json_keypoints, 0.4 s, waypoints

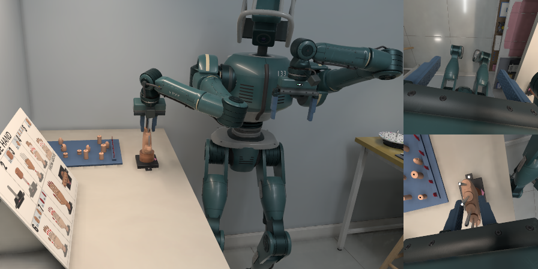R 152 -424 146, -31 -6 -95, -19 98 0, 30. L 350 44 281, 0 0 -100, 0 -100 0, 110. Base. Camera 1390 -327 586, -94 8 -34, 6 100 7
{"right": {"points": [189.3, -416.2, 260.0, 156.9, -448.0, 146.1, 147.4, -399.3, 146.1]}, "left": {"points": [349.7, 44.5, 400.9, 349.7, -20.6, 280.9, 349.7, 109.4, 280.8]}, "base": [0.0, 0.0, 0.000]}

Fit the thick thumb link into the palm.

{"right": {"points": [188.7, -419.5, 329.0, 156.5, -451.2, 215.1, 147.0, -402.5, 215.1]}, "left": {"points": [349.6, 44.7, 400.3, 349.7, -20.3, 280.3, 349.6, 109.7, 280.3]}, "base": [-0.1, -0.1, 0.000]}
